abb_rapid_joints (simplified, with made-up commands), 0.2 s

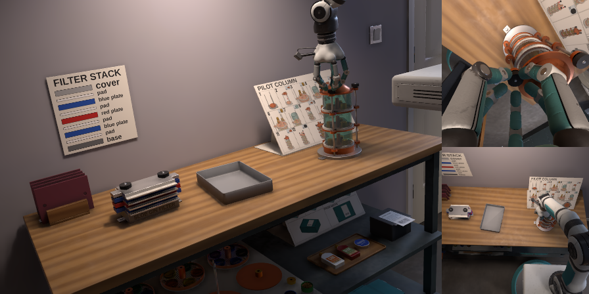R joints -14 15 120 -13 43 120, 511 78 269, 8 -13 -99, -11 -99 13, 29, tips 0 -22 146, 21 -7 147, 14 18 146, -13 18 146, -20 -5 146. Torso joints 797. Base. Camera -537 1117 515, 84 -46 -28, -51 -85 -12
MoveAbsJ [-14.4,15.0,119.7,-12.5,43.5,119.5], v10, fine, tool0;
g_MoveTo 28.6;
Set_thumb [0.0,-22.0,145.8];
Set_index [21.1,-7.3,146.8];
Set_middle [13.6,18.1,146.4];
Set_ring [-12.5,18.5,145.5];
Set_little [-20.5,-5.5,145.6];
Set_torso [797.0];
Set_base [0.0,0.0,0.0];

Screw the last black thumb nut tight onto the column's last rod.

MoveAbsJ [-14.7,15.2,119.4,-12.9,43.9,92.6], v10, fine, tool0;
g_MoveTo 34.2;
Set_thumb [0.0,-24.5,146.1];
Set_index [23.8,-7.8,146.8];
Set_middle [14.6,20.4,146.6];
Set_ring [-14.2,20.6,146.1];
Set_little [-23.9,-8.0,146.7];
Set_base [0.0,0.1,0.0];
